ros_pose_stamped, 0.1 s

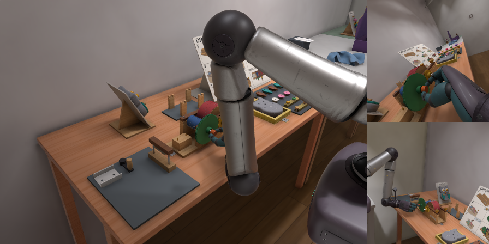R 500 -74 65, 94 -20 -28, -13 -96 26, 6, tips 16 31 124, 16 60 125, 7 45 64, -10 42 57, -21 41 52. Base. Camera 99 561 556, 55 -65 -52, -76 -65 0
pose: {position: {x: 0.5000, y: -0.0744, z: 0.0648}, orientation: {x: 0.801, y: 0.024, z: 0.581, w: 0.143}}
gripper: {position: 0.0063}
thumb: {thumb_x: 0.0155, thumb_y: 0.0312, thumb_z: 0.1239}
index: {index_x: 0.0159, index_y: 0.0604, index_z: 0.1252}
middle: {middle_x: 0.0068, middle_y: 0.0447, middle_z: 0.0640}
ring: {ring_x: -0.0097, ring_y: 0.0425, ring_z: 0.0571}
little: {little_x: -0.0213, little_y: 0.0411, little_z: 0.0518}
base: {forward: 0.0000, left: 0.0000, turn_left: 0.000}

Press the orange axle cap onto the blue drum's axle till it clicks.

pose: {position: {x: 0.5065, y: -0.0754, z: 0.0653}, orientation: {x: 0.801, y: 0.024, z: 0.581, w: 0.143}}
gripper: {position: 0.0000}
thumb: {thumb_x: 0.0175, thumb_y: 0.0492, thumb_z: 0.1179}
index: {index_x: 0.0189, index_y: 0.0434, index_z: 0.1182}
middle: {middle_x: 0.0068, middle_y: 0.0447, middle_z: 0.0650}
ring: {ring_x: -0.0107, ring_y: 0.0422, ring_z: 0.0562}
little: {little_x: -0.0213, little_y: 0.0412, little_z: 0.0515}
